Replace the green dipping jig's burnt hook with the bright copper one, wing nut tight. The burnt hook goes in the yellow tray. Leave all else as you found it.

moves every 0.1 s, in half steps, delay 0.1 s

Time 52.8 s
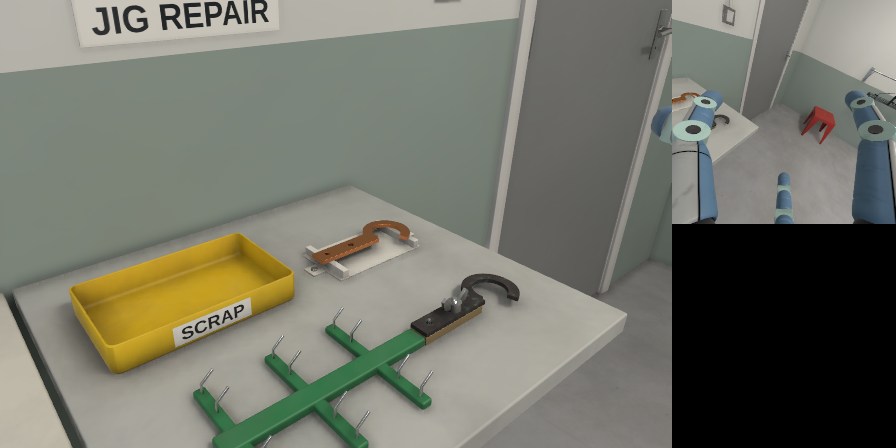C526 R560522315545515588587515453142t500418647i571541647m429541647e585459218

hold
B503499502
B512497508
B524494515
B536491522
B546489528
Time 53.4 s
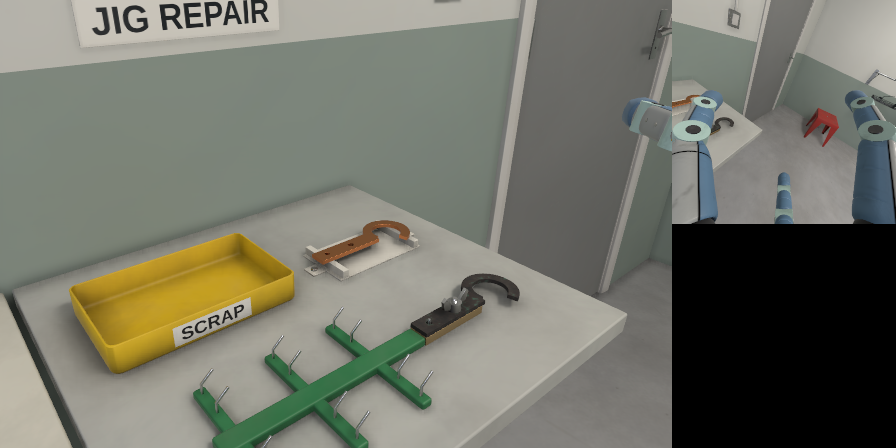C526 R556522324541514590589515457142t500418647i571541647m429541647e585459228

B553488533
B558487536
B562486538
B562485539
B560486538
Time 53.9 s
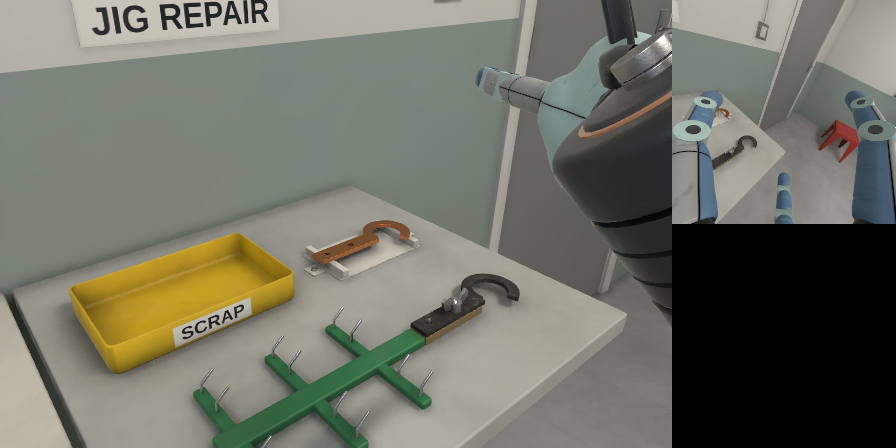C526 R538523356527515595594515471142t500418647i571541647m429541647e582459262

B556487536
B550489532
B542490526
B531493519
B519495512
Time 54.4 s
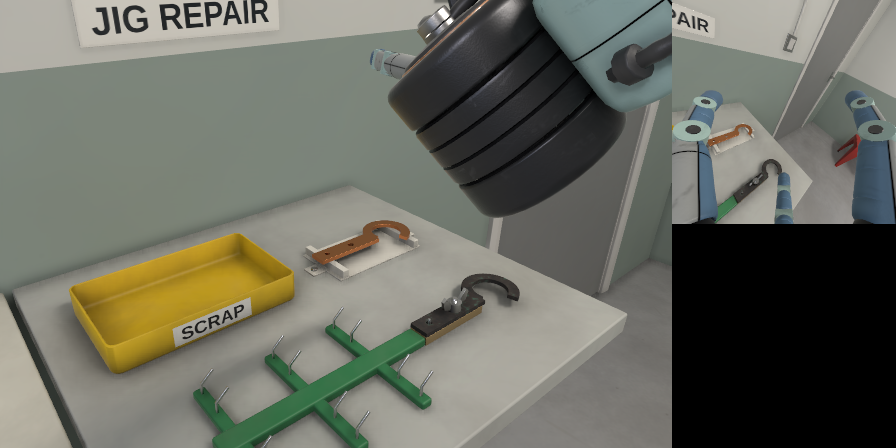C526 R524523375517515597597515480142t500418647i571541647m429541647e576459288

B507498505
hold
hold
hold
hold
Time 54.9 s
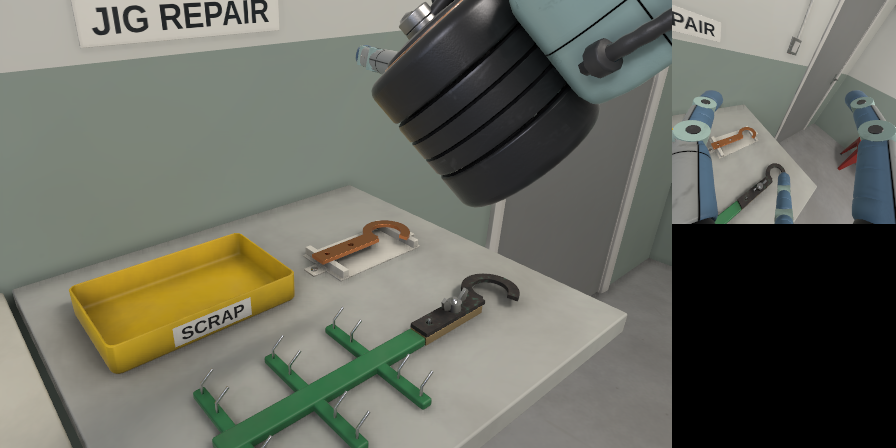C526 R523523375517515597597515481142t500418647i571541647m429541647e576459290

hold
hold
R500504500499502513500t500505500i495497500m505497500
R501508503499504530500t500512500i490494500m510494500
R502514504497510554500i490494500m510494500
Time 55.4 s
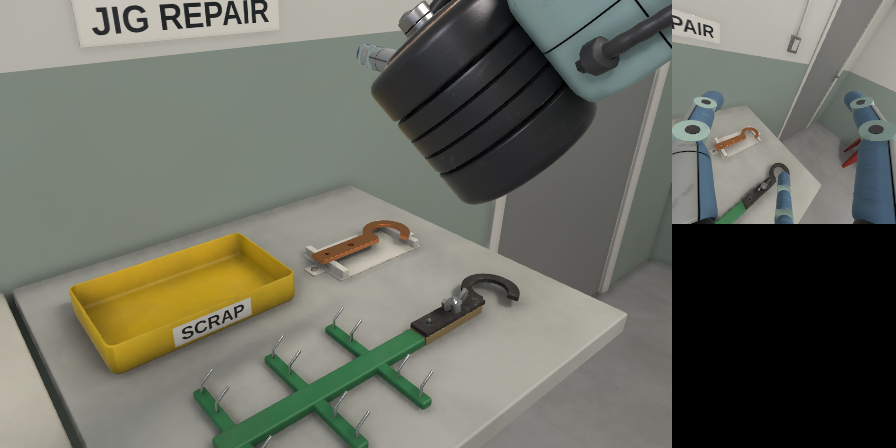C526 R523523376517516597595525479137t500423647i566538647m434538647e576459290

R504520505495516576500t500510499i491495499m509495499
R503522506496520588500t500507500i491495500m509495500
R503522506496524590500t500506500i490495500m510495500
R505522507495526585500t500505500i490494500m510494500
R503524506494530587500t500506500i490494500m510494500
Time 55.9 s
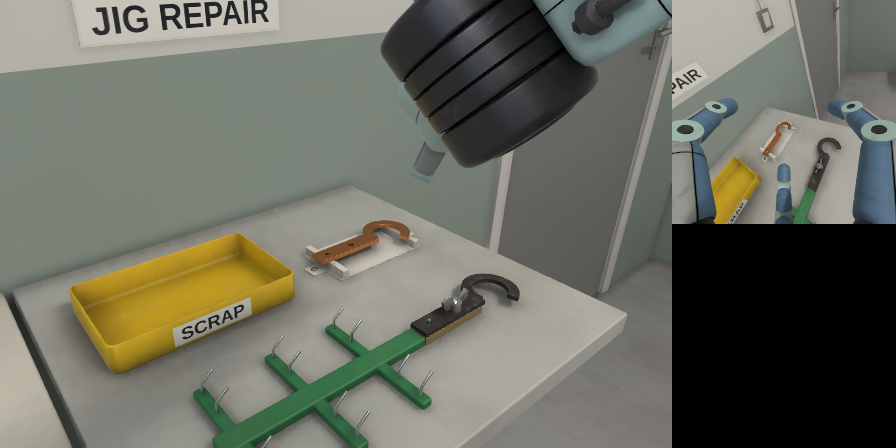C526 R524530377516532593545582464106t500436647i551530647m449530647e578459288

R503524506494532587500t500507500i490494500m510494500
R503522506495536585500t500508500i490494500m510494500
R505522507494538582500t500508500i490494500m510494500
R502522508495540580500t500509500i490494500m510494500
R503522506493544579500t500509500i489494500m511494500
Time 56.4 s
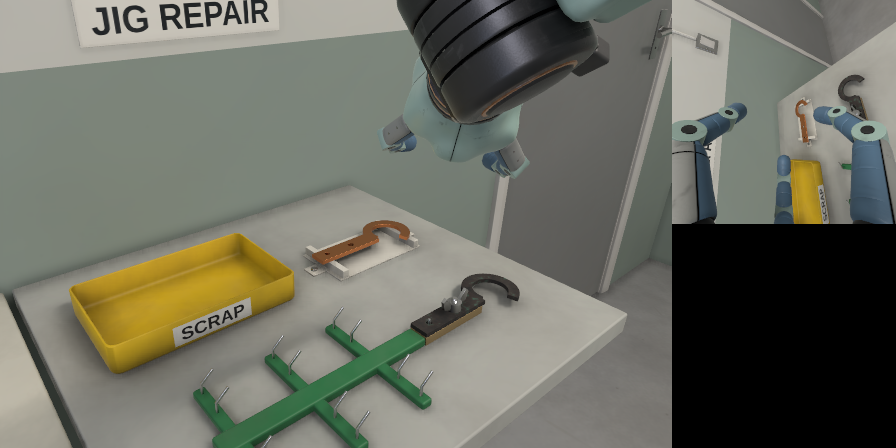C526 R525537379515550585453580462073t500449647i536520647m464520647e577459286

R505524507493548579500t500509500i489494500m511494500
R505524507493550577500t500512500i489494500m511494500
R503524506493552577500t500512500i494496500m506496500
R502522508493554572500t500512500i495497500m505497500
R504522509494556570500t500512500i496498500m504498500
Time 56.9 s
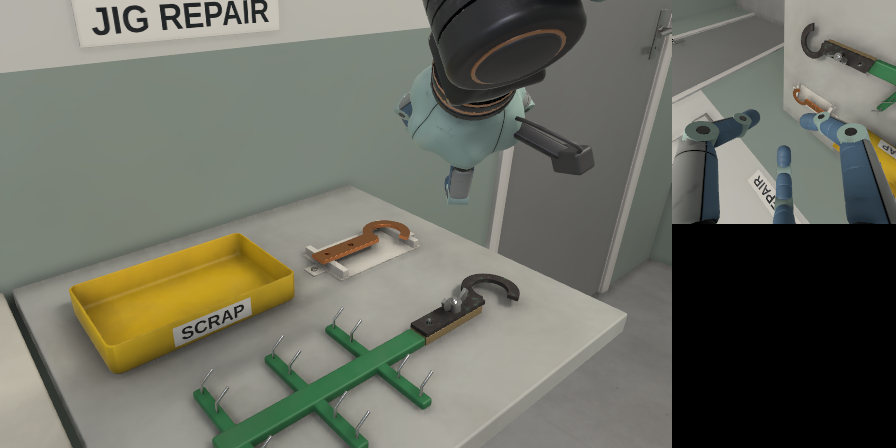C526 R526544381513565575403524496044t500466647i524514647m476514647e575459285

R505524507492558569500t500503499i495497498m505497498
R505524507490562568500t500512496i483490493m517490493
R503524506491564564500t500504499i495497498m505497498
R503524506492566562500t500515496i485492493m515492493
R505522507491568559500t500499502i508505503m492505503
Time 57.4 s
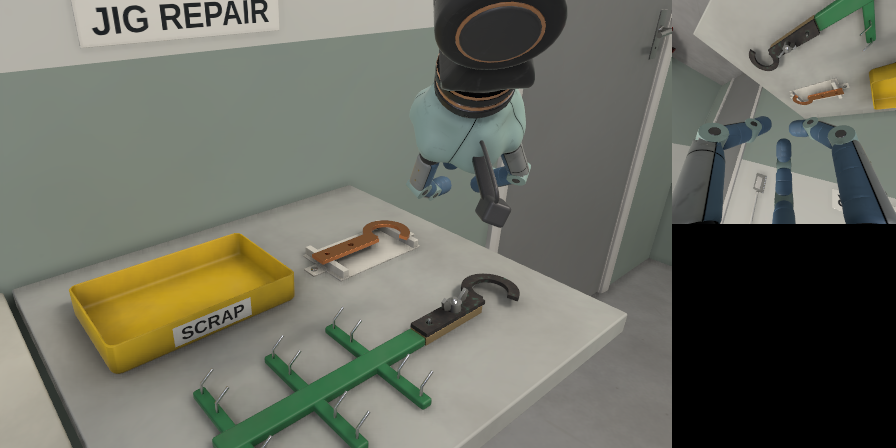C526 R528551382511577563422468554015t500479644i511506642m489506642e571459287

R505522507490570557500t500498502
R504524509491570555500i511506505m489506505
R504524509491572552500t500498501
R505524507490574550500
R503524506489574547500
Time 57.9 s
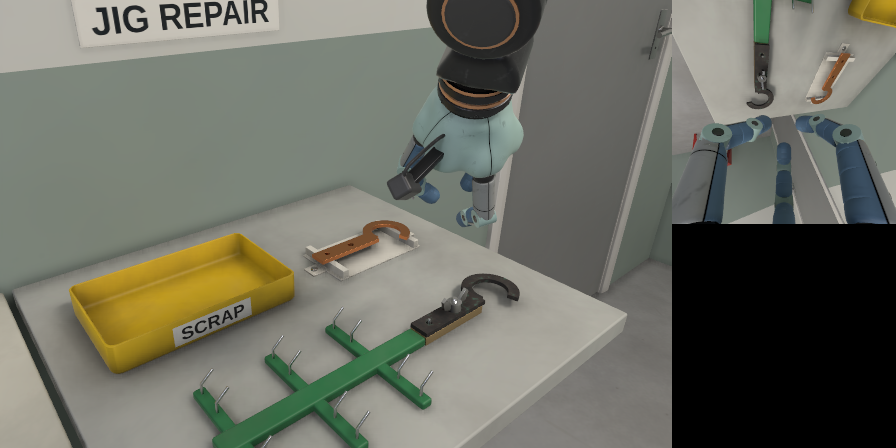C526 R529557384509586550486451586033t500475646i521512646m479512646e566459291

R502524508487580546500
R504524509487582543500
R504524509489580540500
R505524507489582535500
R505524507486582531500
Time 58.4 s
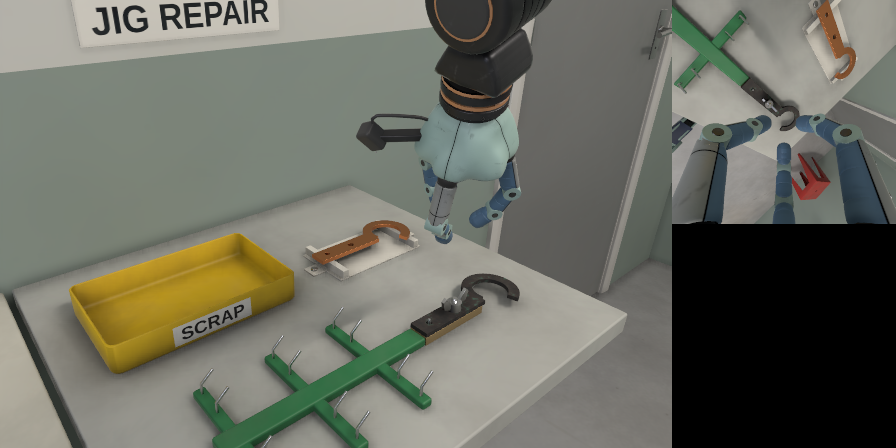C526 R530564386506594535566470569033t500475646i521512647m479512647e561461298

R505526507486584531500
R505524507487584527500
R504524509486586524500
R502524508485586521500
R504524509485588519500
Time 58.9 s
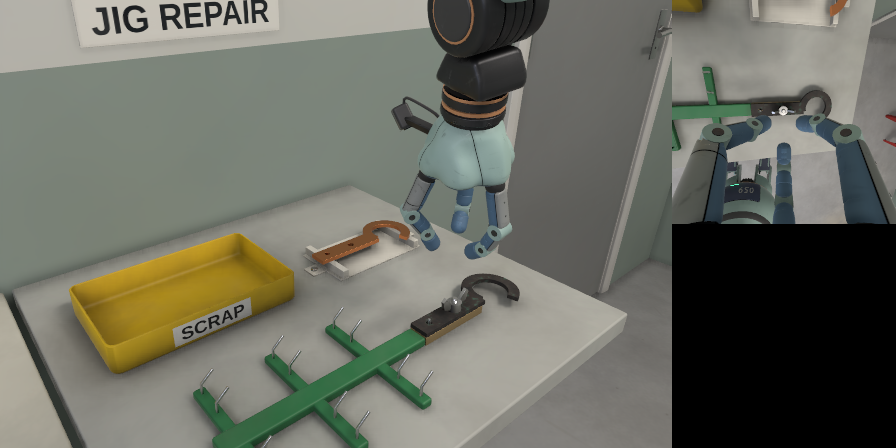C526 R531571387504598518600497498033t500475646i521512647m479512647e557464308

R505524507484588516500
R505526507483588513500
R503522506486578508500
R503518506488564505500
R502512504491544504500
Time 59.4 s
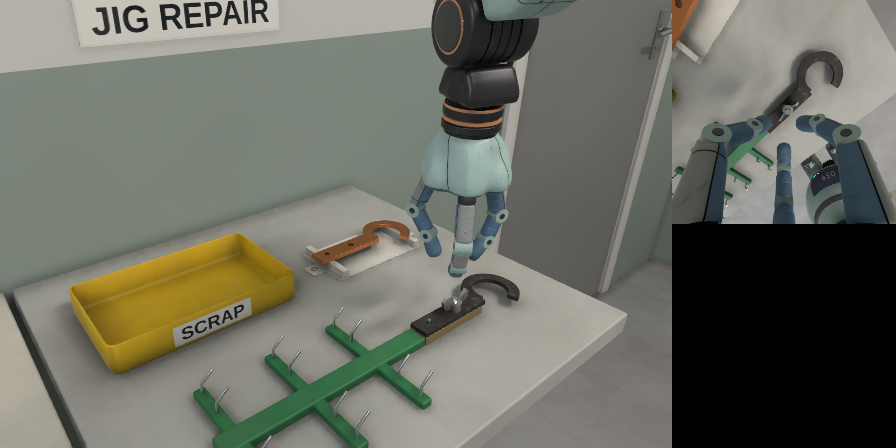C526 R532577389500600502569501428033t500475646i521512647m479512647e554468317

R501508503495526501500
R502504501497512501500
hold
hold
hold
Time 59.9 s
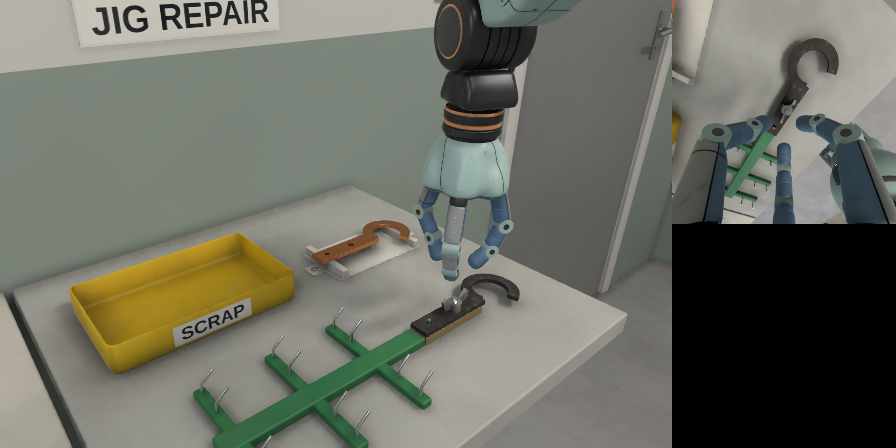C526 R532578389500600500563500423033t500475646i521512647m479512647e554468319

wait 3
R500506500
R502514501500502500500
R505526503
R507536504
R505540503
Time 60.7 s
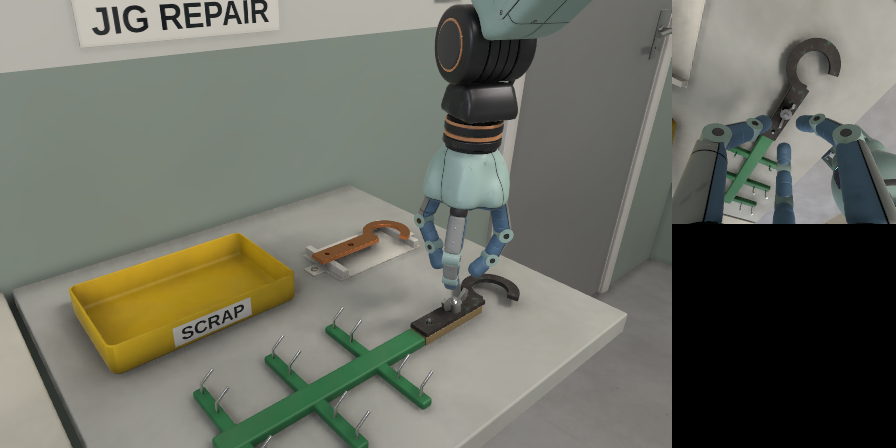C526 R533584390500600500563500422033t500475646i521512647m479512647e553470322

R502538501500502500500
R500536500
R500530500t500505500i496498500m504498500
R500522500
R500512500t500505500i496497500m504498500
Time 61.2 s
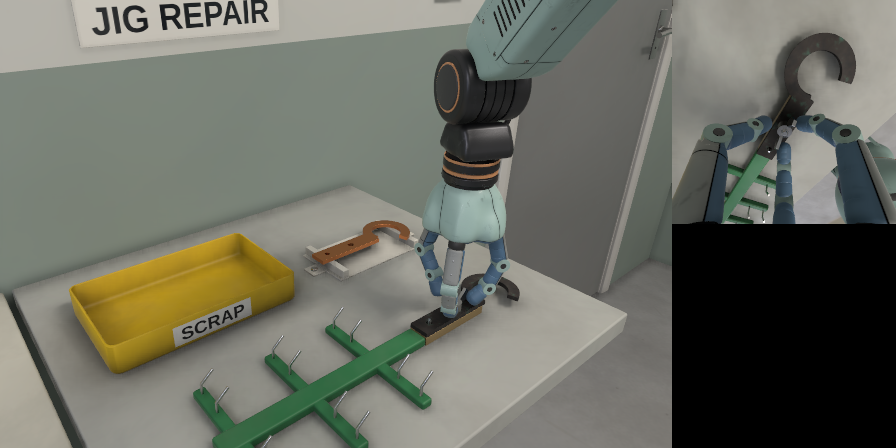C526 R533592390500600499562500421028t500478647i519511647m481511647e552473327

Rt500505500i496497500m504497500
Rt500505500i496497500m504497500
Rt500501499i498499499m502499499
Rt500502498i495497497m505497497
R499502502500496500500t500504497i491495495m509495495
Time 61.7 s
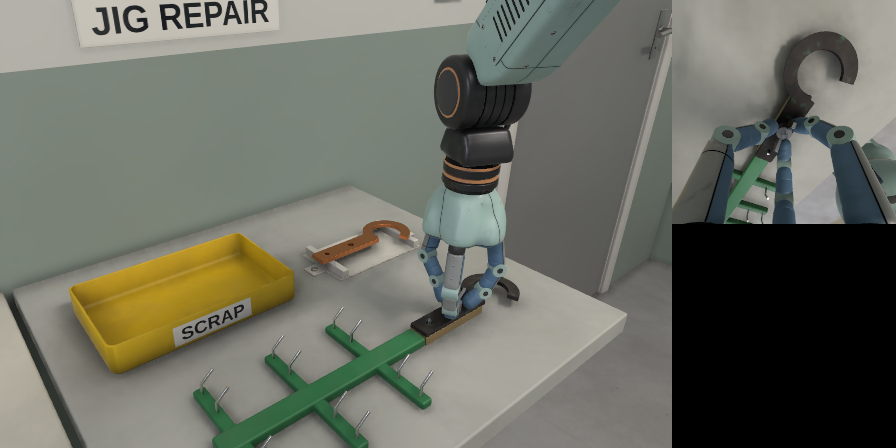C526 R533592389500600500562500422018t500483645i515509646m485509646e552473327

R499498502500484500500t500506497i490494495m509494495
R499494502500464500500t500506498
R500494500502432501500i494495497
R500496500502406501500t500504499i498496499m504499499
R500496500501392498500i499495499
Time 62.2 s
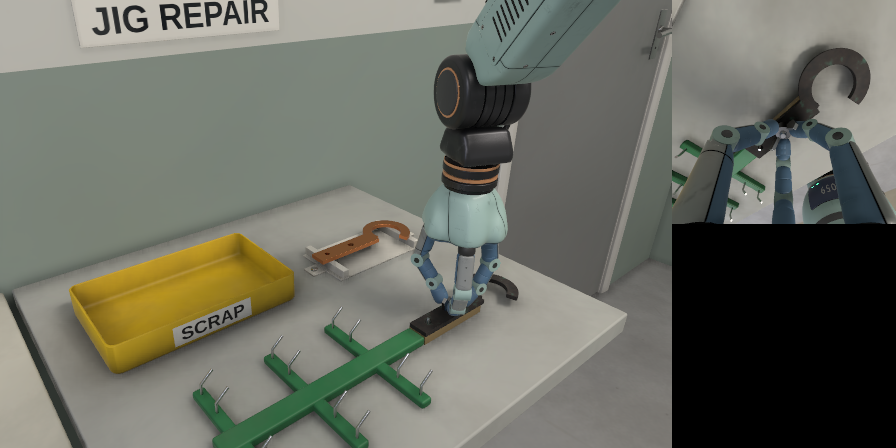C526 R533592390500600500591500459014t500484645i512509645m487506645e552473327

R500496500501390498500i498494498m505499498
R500498500500388500500i499494498m504500498
R500498500500388500500i497493497m505499498
R500498500500388500500t500506497i496492496m505498497
R500498500500390500500i494492496m506497497
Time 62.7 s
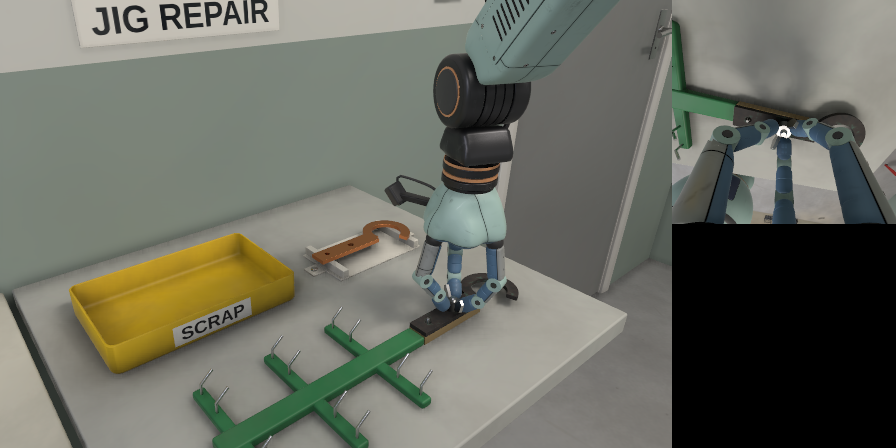C526 R533592390500600500581500559014t500484645i513509645m488507645e552473327

R500498500500390500500
R498498499500390500500t500507497i494491495m506497497
R498498499500388500500i495491496m505498498
R499498497500388500500i494490495m506497497
R501498498500388500500
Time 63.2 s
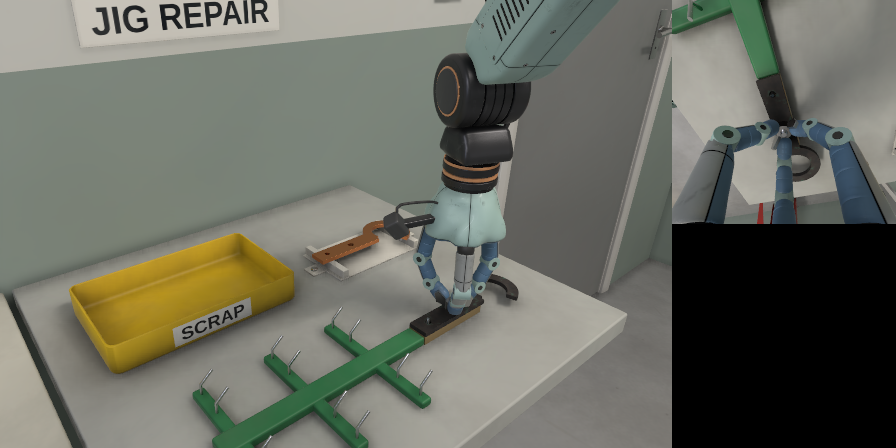C526 R533592390500600500491500600013t500485645i513509645m488507645e552473327

R501498498500390500500
R500498500500390500500t500507497
R500498500500390500500
R500500500500388500500t500506497i495491496m504498498
R501500498500388500500t500507497i494490495m505497498
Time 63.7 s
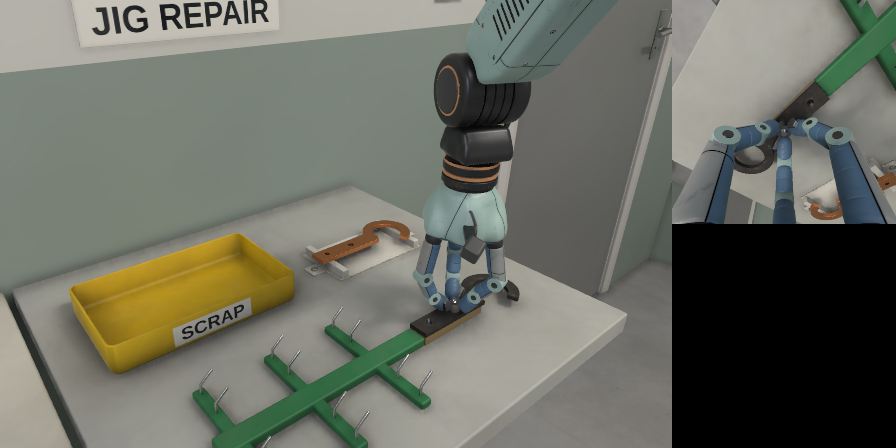C526 R533592390500600500406500533013t500485645i513508645m489507645e552473327

R501498498500390500500
R501498498501388498500
R500500500503388499500
R502500501500390500500
R502498501500390500500
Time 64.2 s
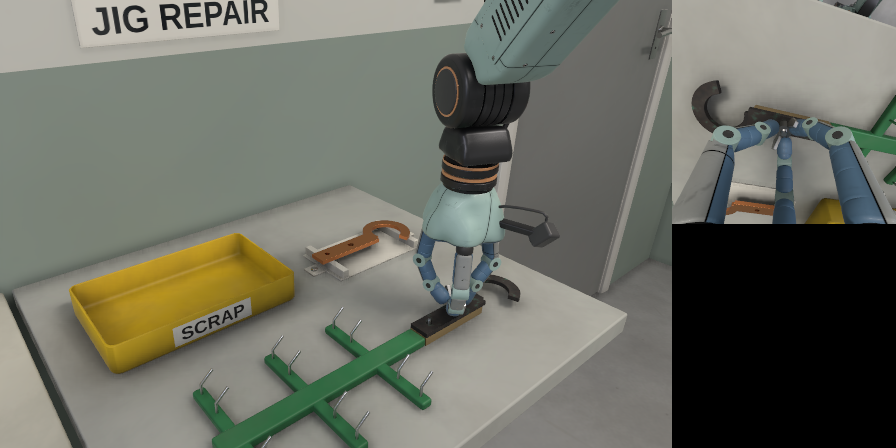C526 R533592389500600500417500444013t500485645i513508645m489507645e552473327

R502500501500388500500
R502500501500388500500
R502500501500392500500
R501500503500418500500
R501500503502448501500t500506497i495493496m503498498
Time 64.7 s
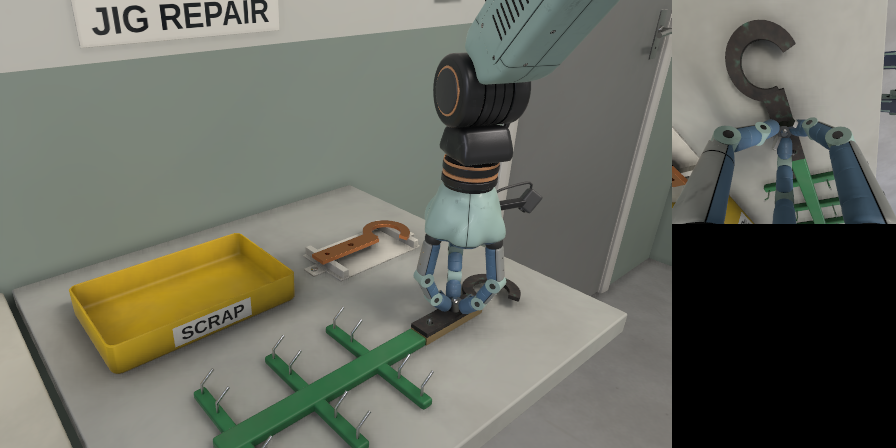C526 R533592389500600499502499400013t500485645i513508645m489507645e552473327

R501498503502476501500t500502499i498497499m501499499
R501496503501492498500t500499500i501501500m499501500
R501492503t500497500i503501500m498502500
R500486500500500500500t500495500i505501500m496502500
R500478500t500492500i508502500m492504500
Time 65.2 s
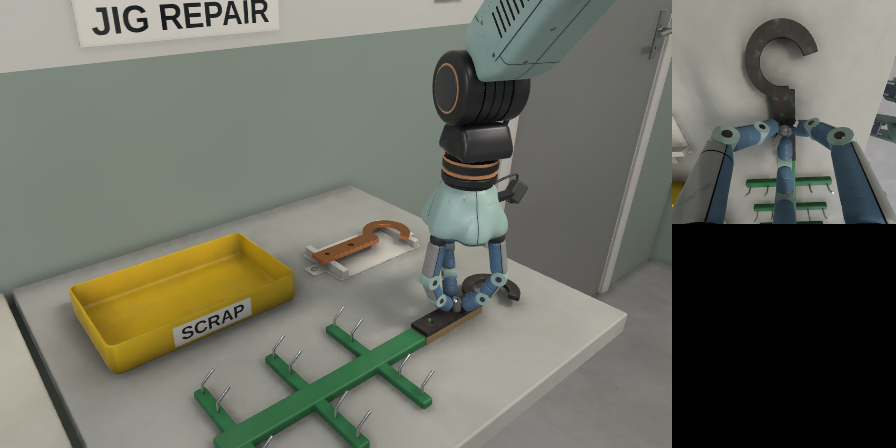C526 R533590390500600500509500400019t500482645i515511646m487509645e552472326

R500476500500504500500t500493501i509502501m492503501
R500476500500516500500i508502501
R500478500500534500500i503501501m497501501
R500486500500564500500i499500500
R500496500500590500500
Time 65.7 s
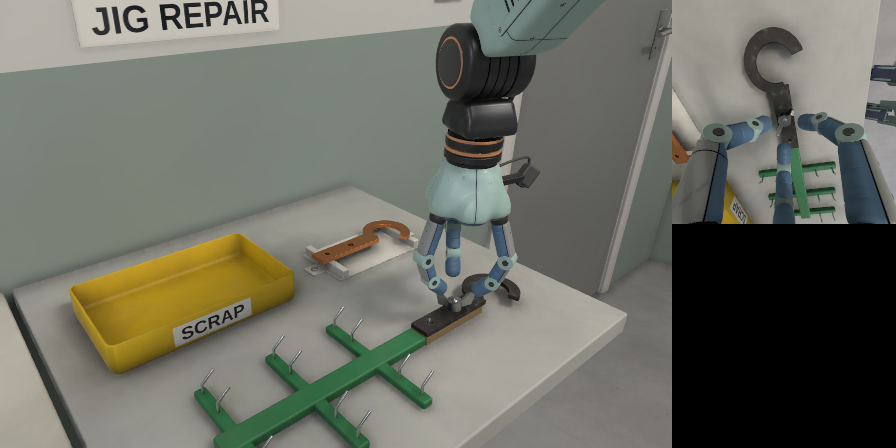C526 R533584390500600500482500402034t500476646i523513647m479512646e553470323

R500500500499600502500
R500500500499602502500
R500500500500604500500
R500500500498604499500
R500500500500602500500
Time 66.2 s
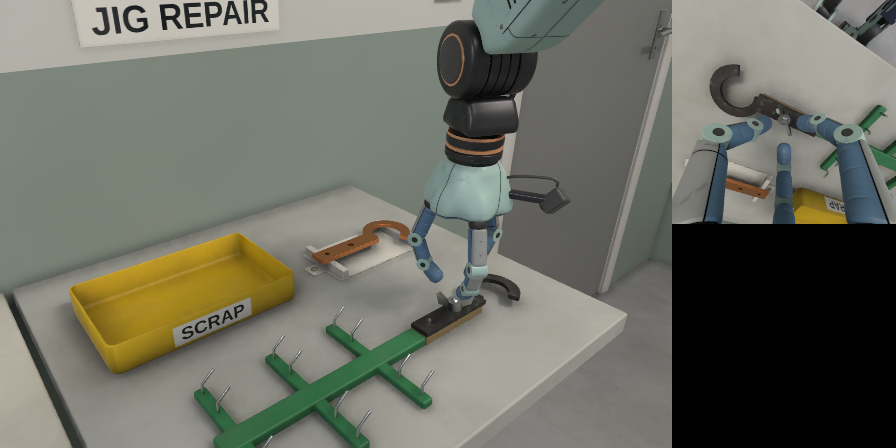C526 R533584390500600500409500458033t500476646i522513646m479512646e553470323

R500500500500602500500
R500500500499604502500
R500500500499602502500
R500500500500602500500
R500500500500604500500
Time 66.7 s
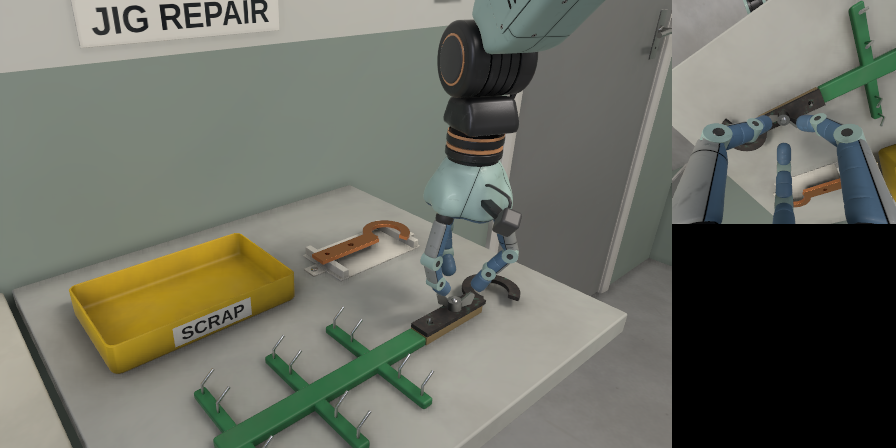C526 R533584390500600500414500551033t500476646i522513646m479512646e553470323

R500500500500602500500
R500500500499602502500
R500500500499602502500
R500500500500602500500
R500500500500602500500
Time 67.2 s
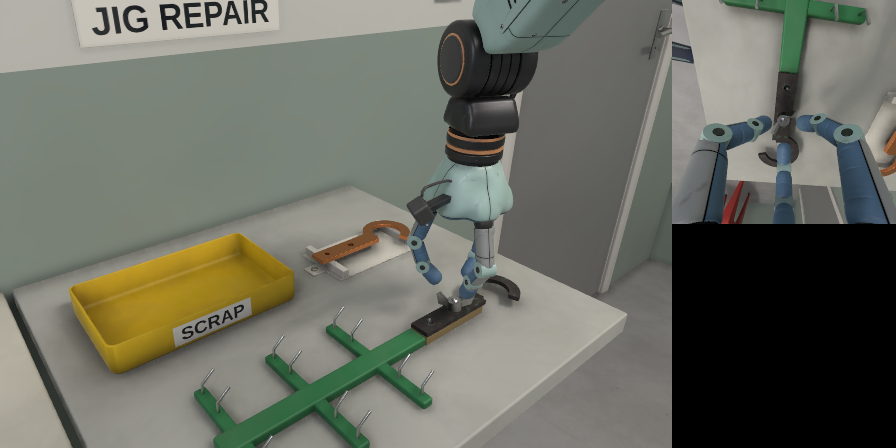C526 R533584390500600500502500600033t500476646i522513646m479512646e553470323

R500500500500602500500
R500500500500604500500
R500500500500602500500
R500500500499602502500
R500500500499604502500
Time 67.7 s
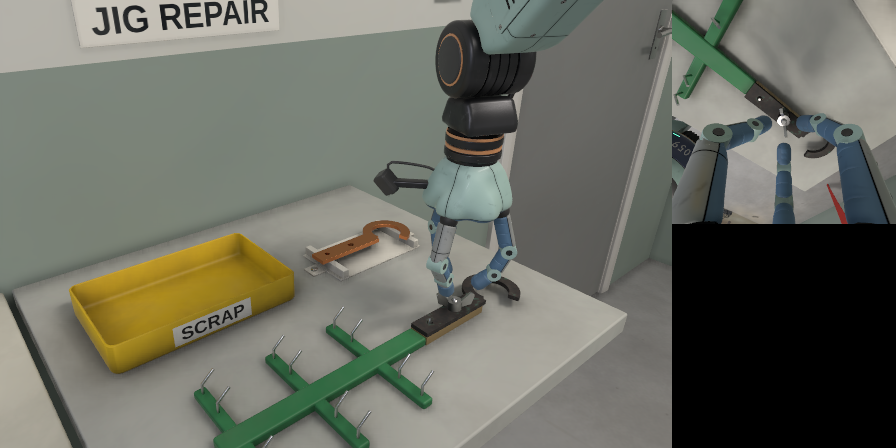C526 R533584390500600500577500564033t500476646i522513646m479512646e553470323

R500500500500604500500
R500500500500602500500
R500500500500602500500
R500500500500598500500
R500500500500576500500
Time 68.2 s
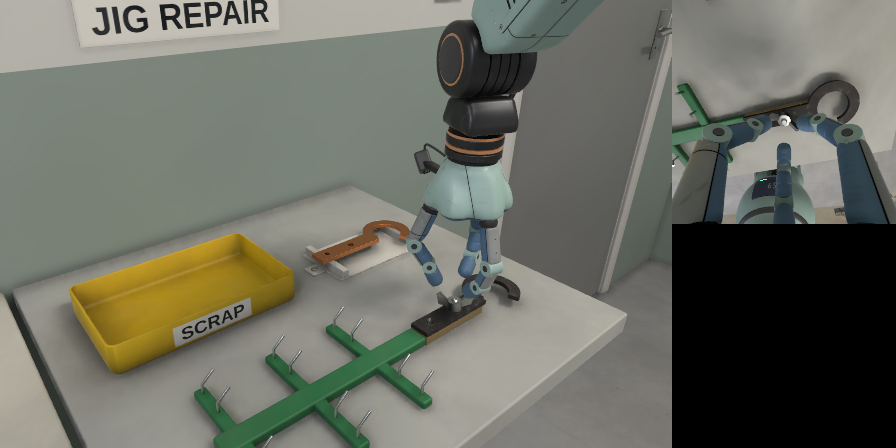C526 R533584390500600500596500474033t500476646i522513646m479512646e553470323

R500500500500550500500
R500500500500524500500
R500500500500508500500
hold
hold
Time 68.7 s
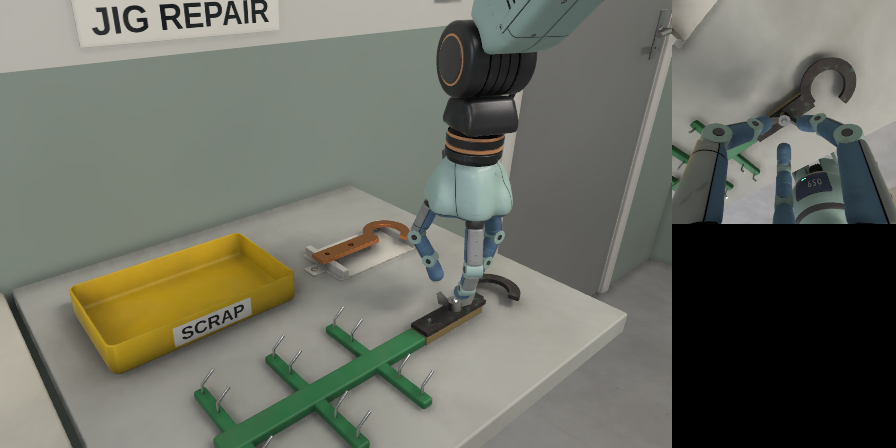C526 R533584390500600500587500451033t500476646i522513646m479512646e553470323

R500504500500504500500
R499510502500508500500
R499518502500506500500
R500524500
R500526500500502500500
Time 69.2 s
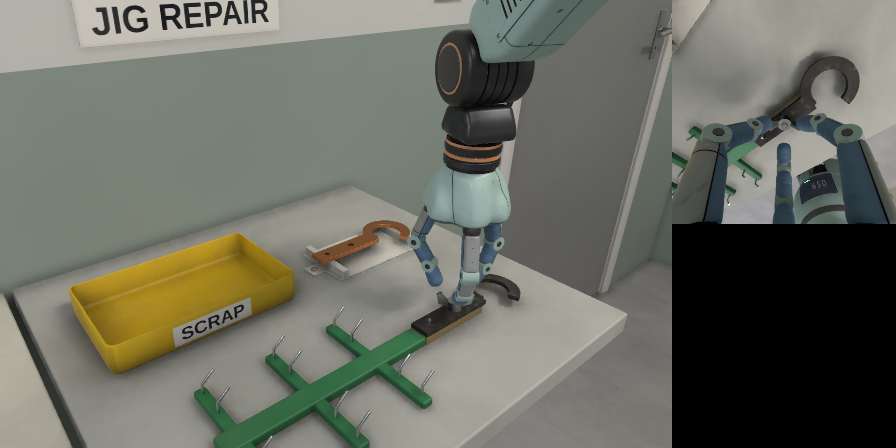C526 R533588390500600500585500448033t500476646i522513646m479512646e553471325

R500524500t500504500i495497500m503498500
R500516500i492495500
R500510500t500504500i496498500m504498500
Rt500504500i496498500m504498500
Rt500504500i497498500m504498500
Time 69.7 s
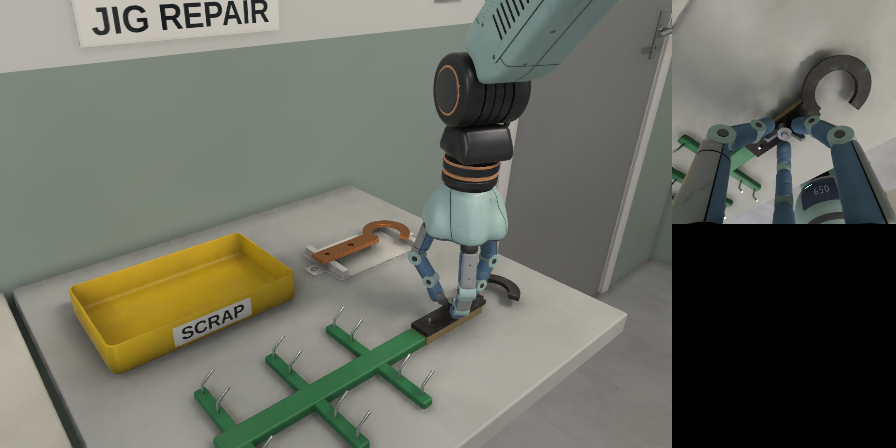C526 R533592390500600500585500447023t500480646i516509647m482510646e552473327

Rt500504500m504498500
Rt500501499i498499499m502499499
R500500500500496500500t500504498i493496497m506497497
R500500500500484500500t500507497i489494495m510494495
R500500500500466500500t500508497i489494494m510494495
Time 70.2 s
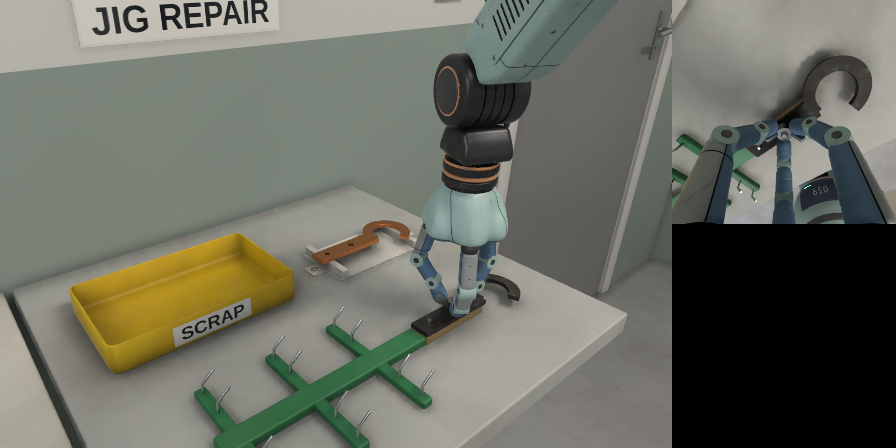C526 R533592390500600500588500452015t500485645i513507646m486508646e552473327

R500500500500436500500
R500500500500410500500m510495495
R500498500500398500500i491495495
R500498500500398500500
R500500500500396500500
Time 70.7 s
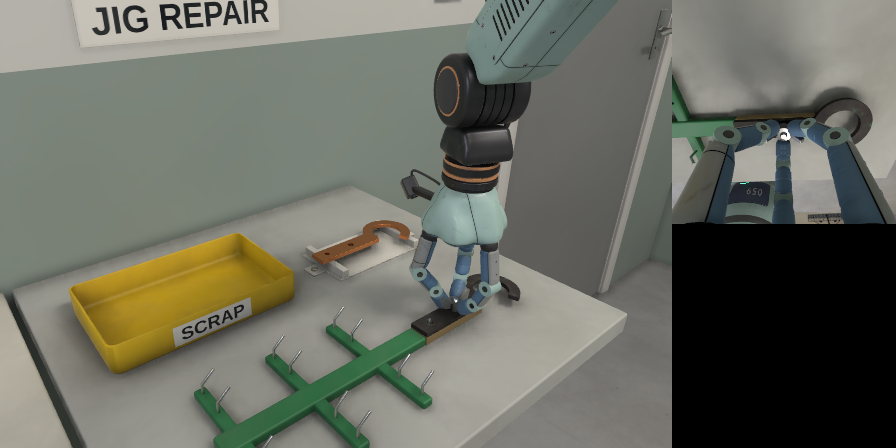C526 R533592390500600500592500538013t500485645i512507645m486507646e552473327

R500500500500394500500
R500500500500398500500
R502500501500396500500
R502500501502396501500
R502500501502396501500
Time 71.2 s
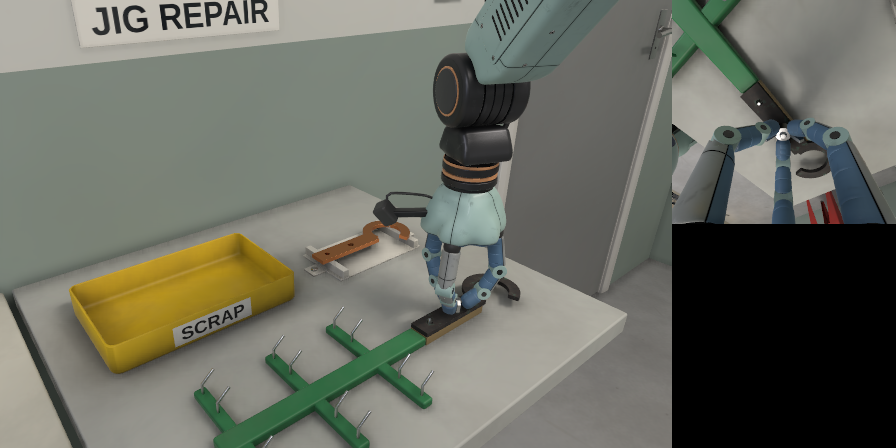C526 R533592390500600500529500596013t500485645i512506645m486507645e552473327

R502500501501396498500
R502500501501396498500
R502500501500398500500
R501500503500396500500
R501500503500396500500
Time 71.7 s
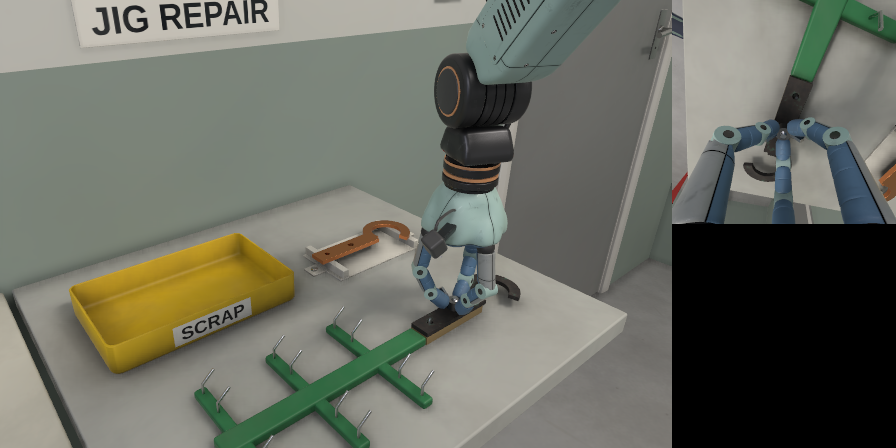C526 R533592390500600500430500572013t500485645i512506645m486507645e552473327

R501500503500396500500
R501500503500396500500
R501500503502396501500
R501500503502394501500
R499500502501396498500
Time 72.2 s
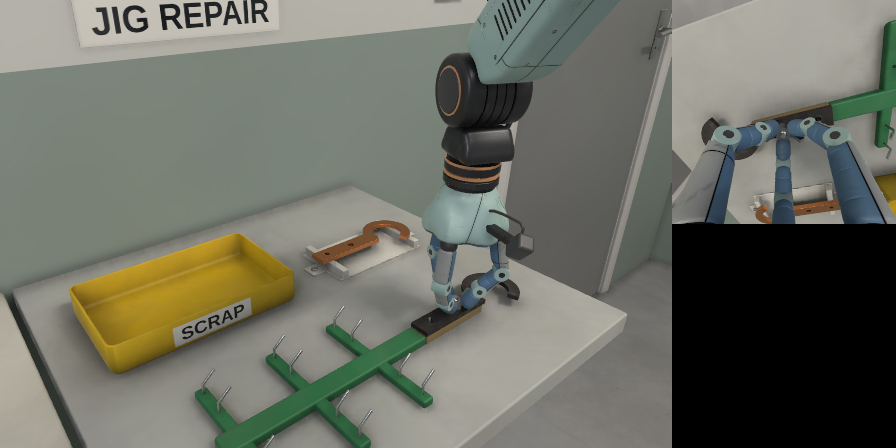C526 R533592390500600500402500483013t500485645i512506645m486507645e552473327

R499500502501396498500
R499500502500396500500i492496496m510496495
R500500500500398500500
R500500500500394500500
R498500499500396500500
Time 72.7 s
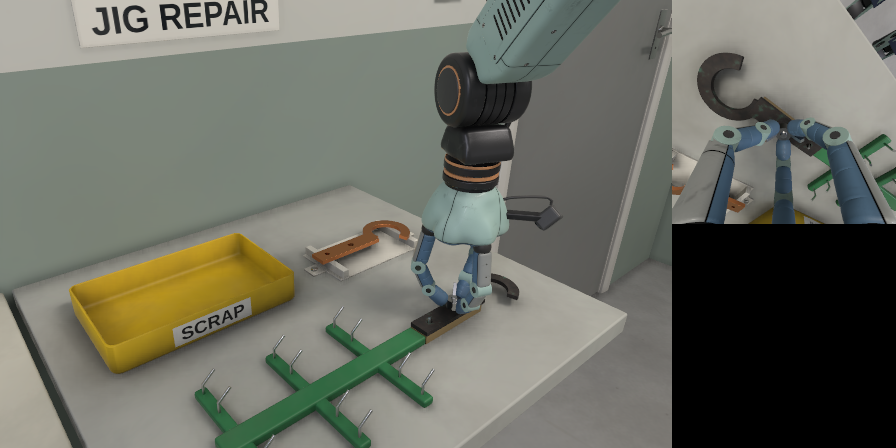C526 R533592390500600500460500409013t500485645i512506646m486507645e552473327

R498500499500400500500
R498500499500424500500
R498500499500448500500t500505498i494497497m508497497
R498500499500474500500t500502499i498499499m503499499
R498498499t500499500i501501500m499500500
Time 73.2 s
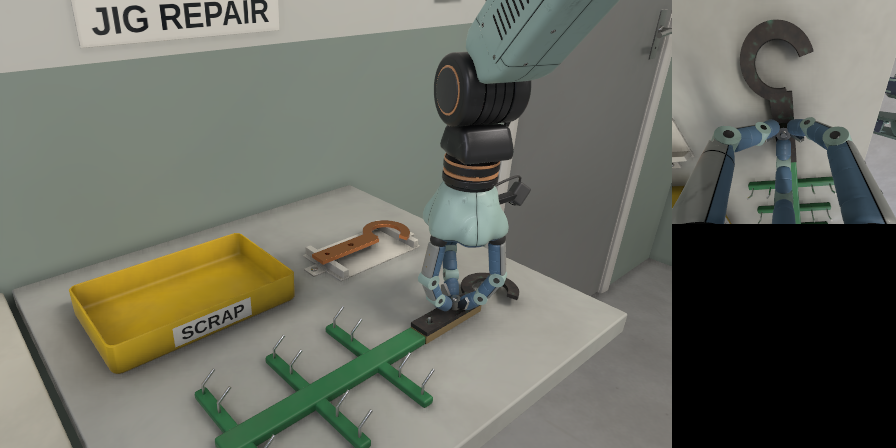C526 R533592390500600500510500400014t500485646i513506646m486507646e552473327

R498492499t500497500i502502500m497501500
R498486499t500495500i504503500m495503500
R499480497t500491500i508506500m493505500
R499476497500502500500t500491500i509506500m495504500
R500474500500516500500t500493501i505504501m497503501
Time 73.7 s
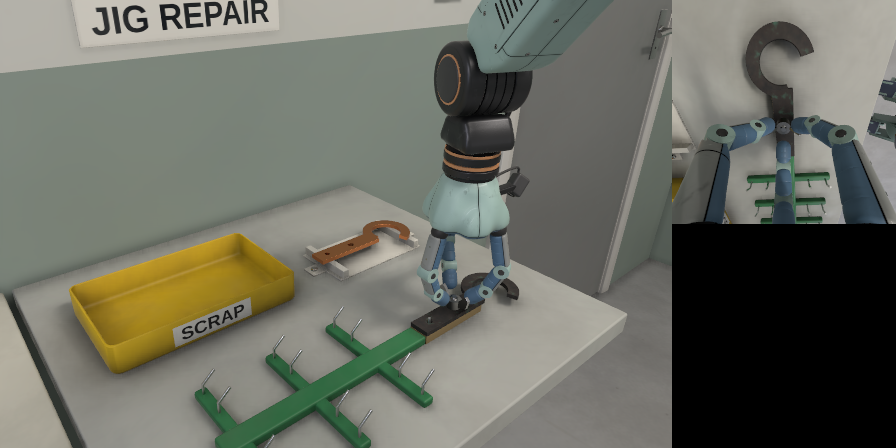C526 R533588390500600500509500400031t500476646i520511646m480511646e553471324

R500478500500536500500t500498501
R500486500500564500500t500501501
R500494500500590500500t500502500
R500500500500600500500
R500502500500602500500
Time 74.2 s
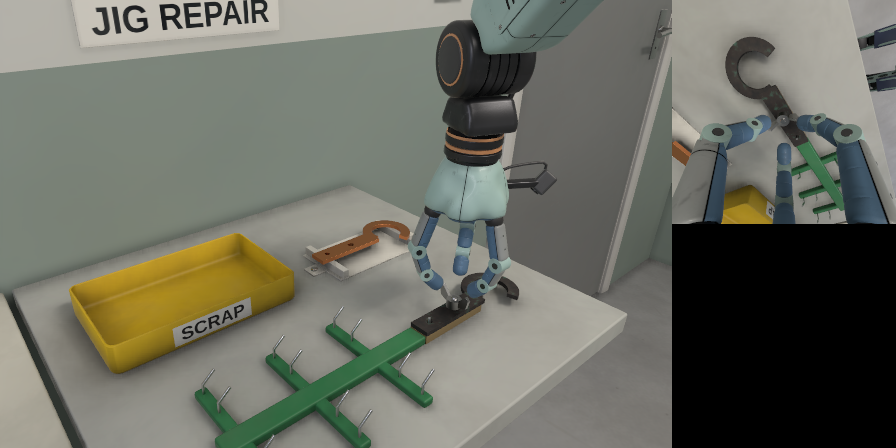C526 R533584390500600500439500421034t500475647i522513647m479513647e553470323

R500500500499602502500
R500500500499602502500
R500500500500602500500
R500500500500602500500
R500500500500604500500
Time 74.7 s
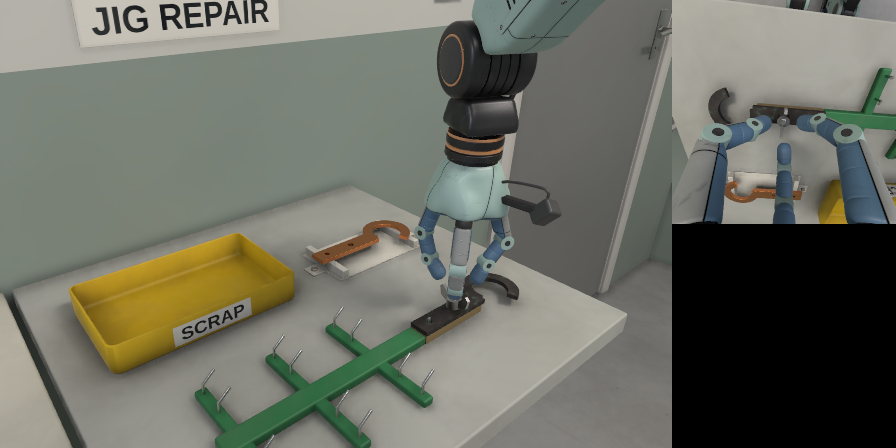C526 R533584390500600500400500505034t500475647i522513647m479513647e553470323

R500500500500602500500
R500500500499600502500
R500500500499600502500
R500500500500602500500
R500500500500602500500
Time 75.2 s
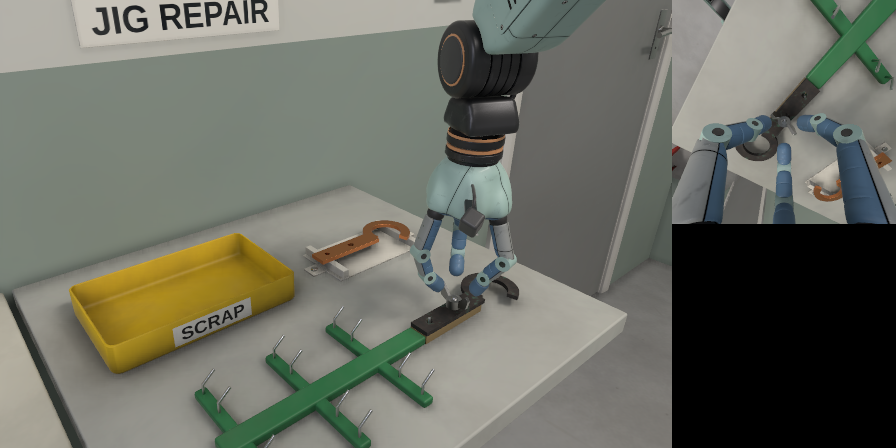C526 R533584390500600500439500579034t500475647i522513647m479513647e553470323

R500500500500604500500
R500500500499604502500
R500500500499602502500
R500500500500604500500
R500500500500604500500
